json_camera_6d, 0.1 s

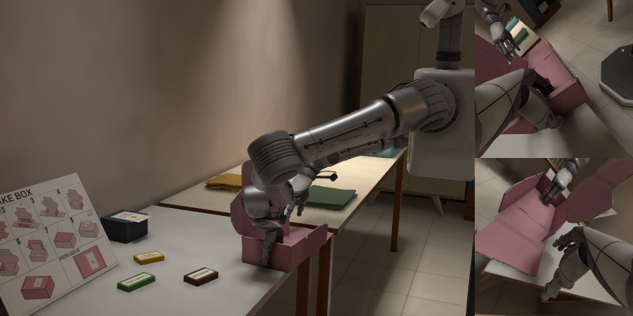R 199 208 2054, -21 95 24, -61 7 -79, 100, tips 9 -7 134, 25 110 136, 7 109 135, -12 109 132. L 99 305 1710, -9 98 16, -47 10 -88, 40, tips 14 -21 134, 25 -76 134, 6 -79 135, -11 -80 131. Base. Camera 1429, 2 -98 -19
{"right": {"position": [0.199, 0.208, 2.054], "rotation": [0.766, 0.308, -0.564, -0.609, 0.067, -0.790], "gripper": 0.100, "thumb": [0.009, -0.007, 0.134], "index": [0.025, 0.110, 0.136], "middle": [0.007, 0.109, 0.135], "ring": [-0.012, 0.109, 0.132]}, "left": {"position": [0.099, 0.305, 1.710], "rotation": [0.876, 0.156, -0.457, -0.474, 0.098, -0.875], "gripper": 0.040, "thumb": [0.014, -0.021, 0.134], "index": [0.025, -0.076, 0.134], "middle": [0.006, -0.079, 0.135], "ring": [-0.011, -0.080, 0.131]}, "base": [0.000, 0.000, 0.000]}

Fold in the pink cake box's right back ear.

{"right": {"position": [0.196, 0.219, 2.035], "rotation": [0.780, 0.343, -0.523, -0.578, 0.074, -0.813], "gripper": 0.104, "thumb": [0.009, -0.010, 0.133], "index": [0.025, 0.113, 0.135], "middle": [0.007, 0.113, 0.135], "ring": [-0.012, 0.113, 0.131]}, "left": {"position": [0.098, 0.318, 1.711], "rotation": [0.875, 0.160, -0.457, -0.473, 0.088, -0.877], "gripper": 0.057, "thumb": [0.013, -0.013, 0.134], "index": [0.024, -0.089, 0.135], "middle": [0.006, -0.086, 0.135], "ring": [-0.011, -0.087, 0.131]}, "base": [0.000, 0.000, 0.000]}
